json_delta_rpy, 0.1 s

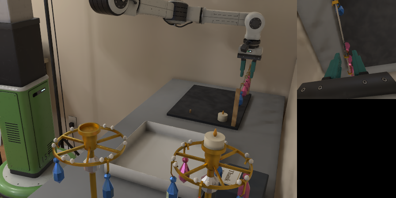R 839 301 963, 0 0 -100, -99 15 0, 30. Base. Camera 759 -1019 1367, -24 89 -39, 96 27 1

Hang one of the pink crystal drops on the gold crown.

{"arm": {"grip": 0.26}}
